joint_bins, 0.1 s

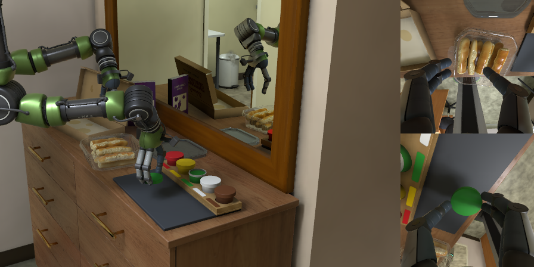R joints 38 -5 101 35 -80 113, 414 -404 979, -2 -1 -100, -89 -46 2, 53, tips 0 -38 145, 12 33 146, -12 33 147. L joints -22 14 90 41 -93 107, 503 -32 1052, 0 -4 -100, -19 -98 4, 58, tips 0 38 146, 12 -37 146, -12 -37 147. Torso joints 840. Base. Camera -336 -1530 1588, 60 73 -34, 78 -63 2

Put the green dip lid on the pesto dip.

123 140 115 127 132 132 78 128 128 128 128 128 128 128 128 128 128 128 128 128 128 128 118 128 128 128 128 128 128 128 128 128 128 128 128 128
